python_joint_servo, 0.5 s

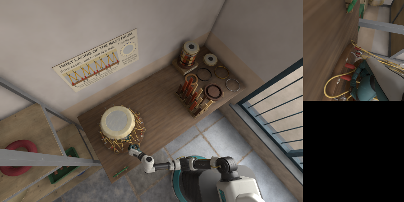R joints 39 6 72 -48 -56 -12, 645 -423 58, 3 -87 -49, 100 3 2, 0, tips 18 39 107, 19 51 107, 7 44 65, -10 41 57, -21 40 53. Torso joints 200. Base. Camera 555 -244 1405, -8 -38 -92, -99 13 3
arm.servo_j([0.686, 0.101, 1.253, -0.834, -0.969, -0.216])
arm.gripper.move(0.000)
arm.move_thumb(0.018, 0.039, 0.107)
arm.move_index(0.019, 0.051, 0.107)
arm.move_middle(0.007, 0.044, 0.065)
arm.move_ring(-0.010, 0.041, 0.057)
arm.move_little(-0.021, 0.040, 0.053)
torso.move(0.200)
base.move(0.000, 0.000, 0.000)

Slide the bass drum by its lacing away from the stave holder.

arm.servo_j([0.686, 0.100, 1.257, -0.835, -0.972, -0.219])
arm.move_thumb(0.020, 0.060, 0.091)
arm.move_index(0.024, 0.031, 0.091)
arm.move_middle(0.007, 0.044, 0.063)
arm.move_ring(-0.010, 0.042, 0.056)
arm.move_little(-0.022, 0.042, 0.051)
base.move(0.000, 0.000, 0.001)
